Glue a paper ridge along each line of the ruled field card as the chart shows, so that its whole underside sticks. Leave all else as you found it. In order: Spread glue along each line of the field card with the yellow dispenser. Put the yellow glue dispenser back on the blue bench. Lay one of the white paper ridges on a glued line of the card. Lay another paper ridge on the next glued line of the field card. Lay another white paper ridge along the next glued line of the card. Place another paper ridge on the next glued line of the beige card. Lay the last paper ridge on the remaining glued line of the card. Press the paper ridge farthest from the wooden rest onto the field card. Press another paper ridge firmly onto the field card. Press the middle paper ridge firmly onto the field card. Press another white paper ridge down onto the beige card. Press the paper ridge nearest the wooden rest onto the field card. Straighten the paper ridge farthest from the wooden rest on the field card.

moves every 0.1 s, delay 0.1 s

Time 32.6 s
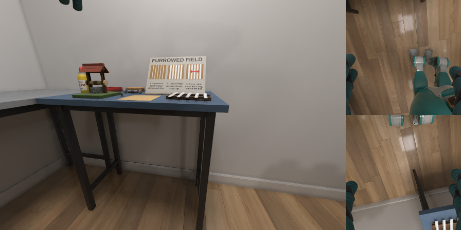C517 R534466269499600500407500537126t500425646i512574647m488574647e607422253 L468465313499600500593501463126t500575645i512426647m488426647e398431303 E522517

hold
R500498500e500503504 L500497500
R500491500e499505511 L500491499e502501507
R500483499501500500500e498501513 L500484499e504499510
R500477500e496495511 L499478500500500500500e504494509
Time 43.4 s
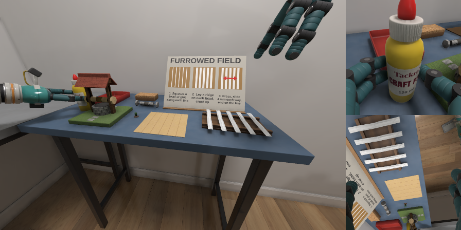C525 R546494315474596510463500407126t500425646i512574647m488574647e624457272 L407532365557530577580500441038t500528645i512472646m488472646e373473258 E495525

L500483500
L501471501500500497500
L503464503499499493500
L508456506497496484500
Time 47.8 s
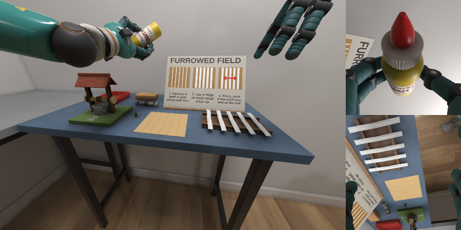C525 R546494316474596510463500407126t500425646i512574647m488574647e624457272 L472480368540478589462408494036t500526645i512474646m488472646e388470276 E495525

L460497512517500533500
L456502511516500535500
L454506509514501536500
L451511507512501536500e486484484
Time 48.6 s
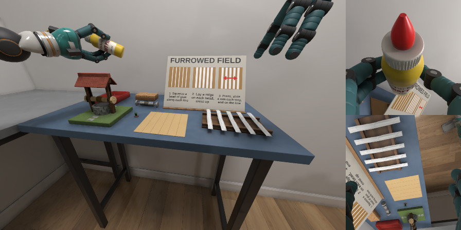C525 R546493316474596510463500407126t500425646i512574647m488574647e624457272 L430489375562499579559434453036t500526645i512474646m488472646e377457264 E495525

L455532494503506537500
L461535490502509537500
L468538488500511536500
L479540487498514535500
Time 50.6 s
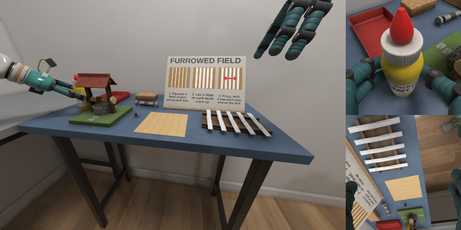C525 R546494316474596510463500407126t500425646i512574647m488574647e624457272 L408532365558559556568503427042t500529645i512471646m488469646e383456271 E495525

Lt500511500i500489500m500490500
Lm500492500
hold
L500500500
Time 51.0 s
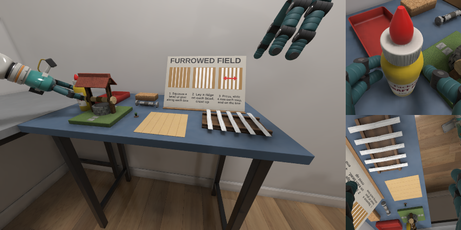C525 R546494315474596510463500407126t500425646i512574647m488574647e624457272 L408532365558559556568503427060t500539645i512462647m488462646e383456271 E495525

hold
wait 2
L499500500503500497500
L498501499506500493500
L497503498508500490500
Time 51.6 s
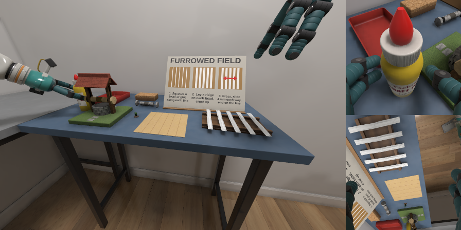C525 R546494315474596510463500407126t500425646i512574647m488574647e624457272 L408532365560556558568503427061t500540645i512461646m488461646e381459270 E495525

L497502499510500488500
L497502499511500487500
L497502498511500487500
L497502498511500487500
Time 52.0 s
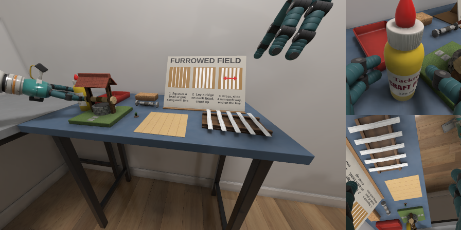C525 R546494315474596510463500407126t500425646i512574647m488574647e624457272 L407532365568536564568501427061t500540645i512461646m488461646e379471267 E495525

L497502499511500487500
L498503499510500489500
L498502499508500492500
L499500499504500495500
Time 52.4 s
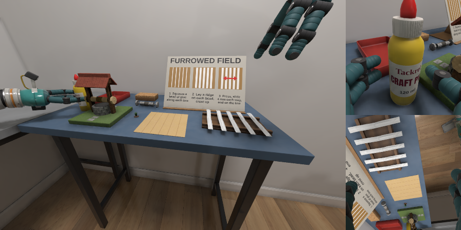C525 R546494316474596510463500407126t500425646i512574647m488574647e624457272 L406532365573512568568501427061t500540645i512461646m488461646e381482267 E495525

hold
hold
hold
L502501501t500496500i500504500m500504500
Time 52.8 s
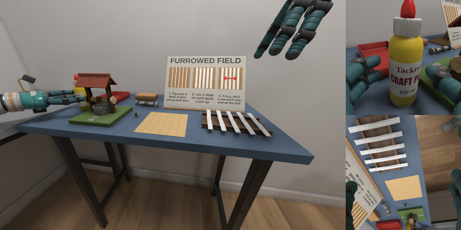C525 R546494316474596510463500407126t500425646i512574647m488574647e624457272 L406532364573510568568500427061t500540645i512461646m488461646e381483267 E495525

L504502501t500495500i500505500m500505500
hold
L501500500t500495500i500505500m500505500
Lt500496500i500505500m500505500
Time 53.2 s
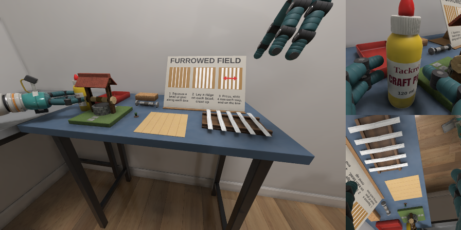C525 R546494315474596510463500407126t500425646i512574647m488574647e624457272 L407533365573510568568500427052t500535645i512466647m488466646e381483267 E495525

Lt500495500i500505500m500505500
Lt500496500i500505500m500505500
Lt500496500i500505500m500505500
Lt500496500i500505500m500505500
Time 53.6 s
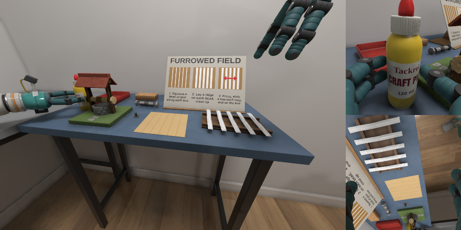C525 R546494315474596510463500407126t500425646i512574647m488574647e624457272 L407533365573510568568500427041t500530645i512472647m488472647e381483267 E495525

Lt500501500i500501500m500500501
Lt500495499i500503499m500503499
Lt500490497i500507498m500507498
Lt500486496i500510497m500510497
hold
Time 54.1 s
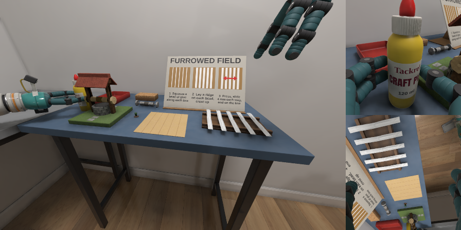C525 R546494315474596510463500407126t500425646i512574647m488574647e624457272 L407533365573510568568500427039t500528645i512472646m488473646e381483267 E495525

L500499500i500510498m500510498
L500491500
L500481501500500499500
L501469503499499496500
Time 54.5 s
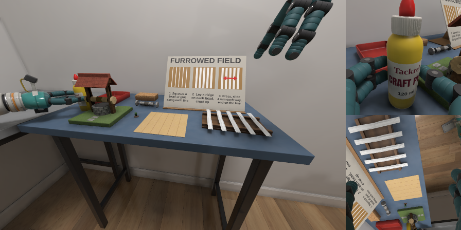C525 R546494316474596510463500407126t500425646i512574647m488574647e624457272 L407529365573510568568500427038t500528645i512473646m488473646e380480266 E495525

L502461505497497492500
L505453511492493481500e492474495
L510450517487491471500
L519449517485491464500
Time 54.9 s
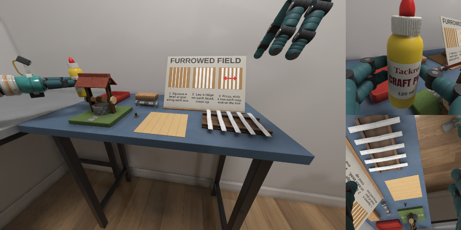C525 R546494315474596510463500407126t500425646i512574647m488574647e624457272 L410510370568500574571473435038t500528645i512473646m488473646e377470264 E495525

L527449514484493462500
L535454508483497462500
L540457504483500461500
L545464499482502461500
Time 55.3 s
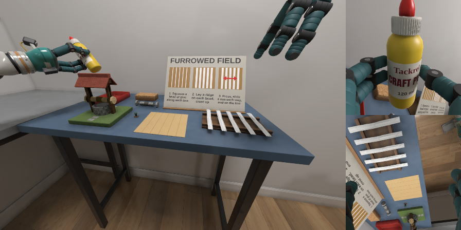C525 R546494315474596510463500407126t500425646i512574647m488574647e624457272 L424489374558484580544423453038t500528645i512473646m488473647e375464262 E495525

L549470495481504462500e502495503
L552477491480506463500e504497506
L554482489480507463500e506502508
L554488487480507464500e509505512
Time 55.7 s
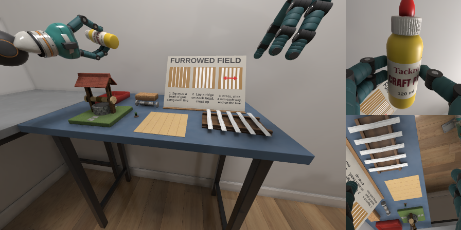C525 R546494315474596510463500407126t500425646i512574647m488574647e624457272 L446478370553479582492402480038t500528645i512472646m488473647e376464264 E495525

L554493486479506464500e512506515
L552501484477505464500e514509516
L549507482477505465500e516511517
L544518481475503466500e517516517
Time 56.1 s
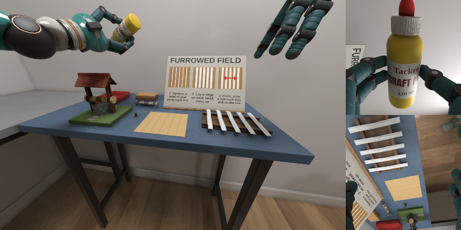C525 R546493316474596510463500407126t500425646i512574647m488574647e624457272 L465477364549479585448415510038t500528645i512472647m488473647e382467271 E495525

L538528481473501468500
L530537480473499469500
L522546479472497471500
L514551479473496475500e511528503
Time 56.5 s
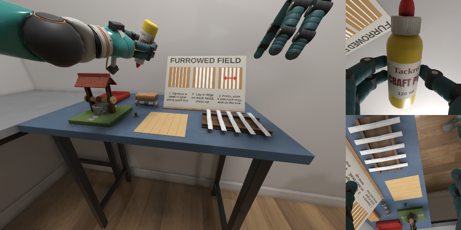C525 R546494315474596510463500407126t500425646i512574647m488574647e624457272 L481494354541496591414465537038t500528645i512472647m488473647e389479276 E495525

L509549481475495478500e508525500
L505538486481496484500e505520498
L502525491488497491500e503513498
L500512495494499496500e501505499
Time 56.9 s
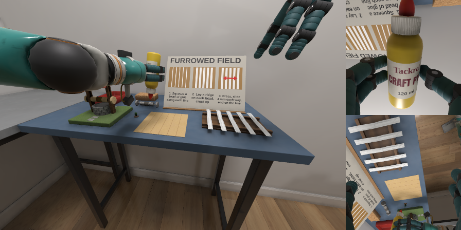C525 R546494316474596510463500407126t500425646i512574647m488574647e624457272 L483511348536514592407498537038t500528645i512472647m488473647e391487275 E495525

L501503498498500499500
hold
hold
L500500500
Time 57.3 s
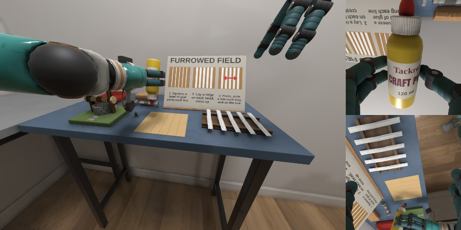C525 R546494316474596510463500407126t500425646i512574647m488574647e624457272 L483512348537515592407500537038t500528645i512472647m488473647e391487275 E495525

L499500499
L498502493
L497504486
L496506479
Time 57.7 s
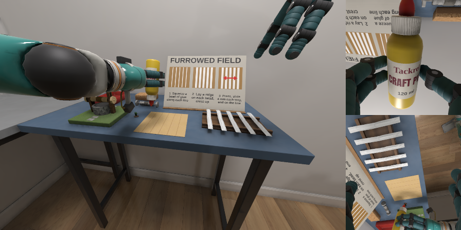C525 R546494316474596510463500407126t500425646i512574647m488574647e624457272 L483513345537515592407500537038t500528645i512472647m488473647e390488274 E495525

L495508474
L494508472
L494508472e492507489
L495509473e493507490
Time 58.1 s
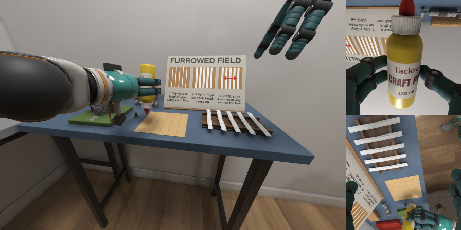C525 R546494316474596510463500407126t500425646i512574647m488574647e624457272 L480516333537515592407500537038t500528645i512472647m488473647e386492269 E495525

L495510476e495508490
L497511484
L499511493
hold
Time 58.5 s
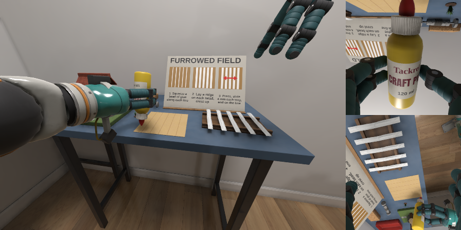C525 R546494315474596510463500407126t500425646i512574647m488574647e624457272 L479520326537515592407500537038t500528645i512472647m488473647e385495266 E495525

L500503500
hold
hold
L500502499t500486496i500513496m500513496
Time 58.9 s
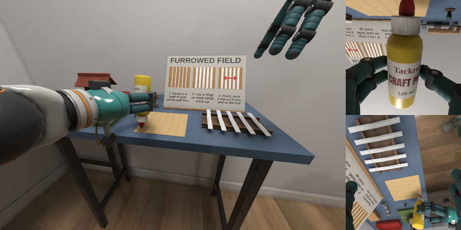C525 R546494315474596510463500407126t500425646i512574647m488574647e624457272 L479521326537515592407500537038t500528645i512472647m488473647e385496265 E495525

L500504498t500478493i500519494m500519494
L500504499t500477492
L500501502t500476492m500519494
L501500504i500519494
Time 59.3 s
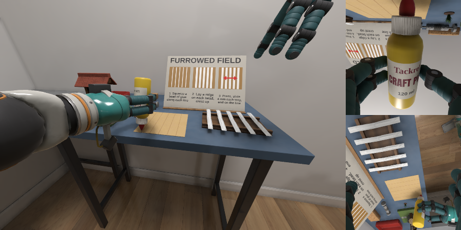C525 R546494315474596510463500407126t500425646i512574647m488574647e624457272 L479523326537515592407500537037t500527645i512473646m488473646e385497265 E495525

L501499506
L501499507
L501499507
L501500506
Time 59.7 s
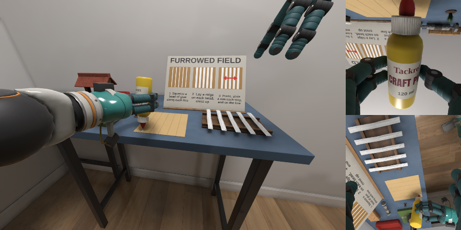C525 R546494316474596510463500407126t500425646i512574647m488574647e624457272 L479522328537515592407500537037t500527645i512473646m488473646e386496266 E495525

L501500506
L501500507
L502499507
L502499506
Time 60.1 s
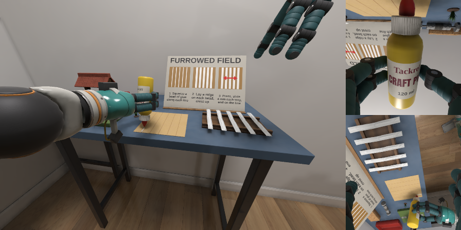C525 R546494316474596510463500407126t500425646i512574647m488574647e624457272 L480522332537515592407500537037t500527645i512473646m488473646e387496267 E495525

L501500506
L501500506
L501499506
L501499507
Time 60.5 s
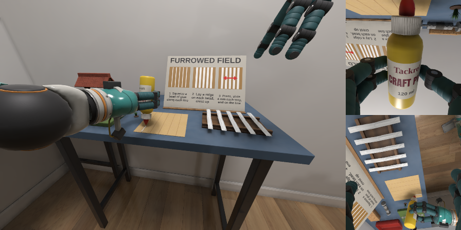C525 R546494316474596510463500407126t500425646i512574647m488574647e624457272 L480522334537515592407500537037t500527645i512473646m488473646e387496268 E495525

L501500507e503497504
L501500506e503497504
L501500506e503498503
L501500507e503499503
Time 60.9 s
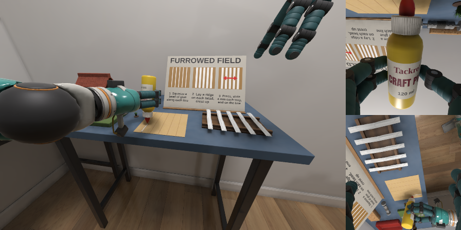C525 R546494315474596510463500407126t500425646i512574647m488574647e624457272 L481523337537515592407500537037t500527645i512473646m488473646e389495269 E495525

L501499507e503499503
L501500506e502499503
L501499506
L501500506
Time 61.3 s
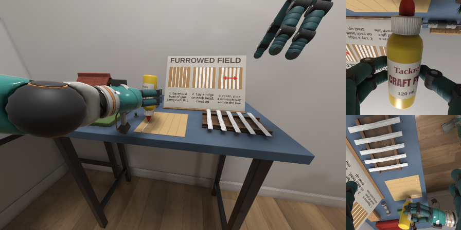C525 R546494315474596510463500407126t500425646i512574647m488574647e624457272 L481523340537515592407500537037t500527645i512473646m488473646e389495271 E495525

L501500506
L502500506
L501499507
L501499507
